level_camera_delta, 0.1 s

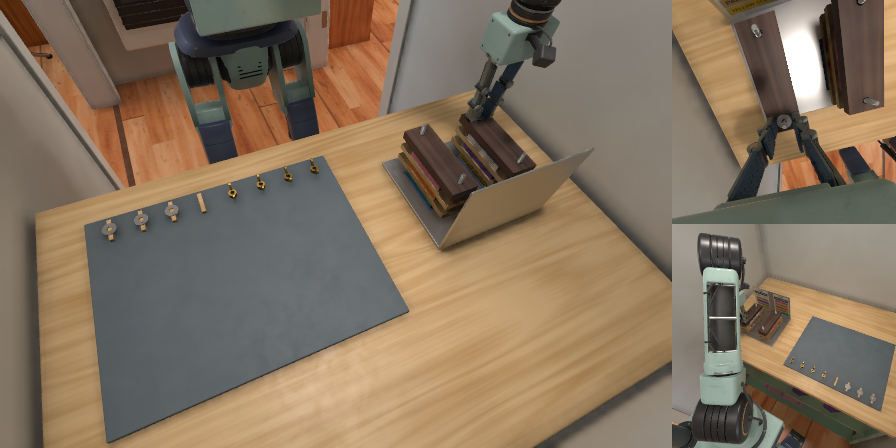R 320 483 589, 0 100 0, -91 0 -41, 27. Base. Camera 605, 4 84 53, 100 -5 0

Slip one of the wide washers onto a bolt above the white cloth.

R500500500500500500512 B500500500
